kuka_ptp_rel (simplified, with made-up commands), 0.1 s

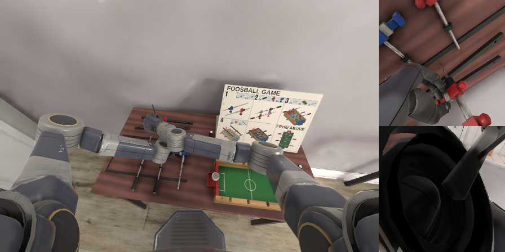R joints 4 49 -85 79 -13 -36 -5, 557 163 167, 91 1 -42, -1 100 1, 6, tips 12 31 124, 16 60 125, 6 44 67, -9 40 60, -20 38 55. L joints 28 70 -129 91 3 -63 -69, 560 134 87, 100 0 -3, 3 -7 100, 8, tips 15 -35 123, 24 -59 125, 6 -57 124, -10 -41 59, -20 -38 54. Torso joints 648. Base. Head 0 53. Camera 107 1 701, 60 0 -80, 0 -100 0

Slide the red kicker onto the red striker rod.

R: PTP_REL {A1 -0.11, A2 0.23, A3 0.07, A4 0.08, A5 0.31, A6 -0.16, A7 -0.13}
R: GRIP(0.0)
L: PTP_REL {A1 0.02, A2 0.00, A3 -0.01, A4 0.06, A5 -0.03, A6 -0.05, A7 0.02}
L: GRIP(0.0)
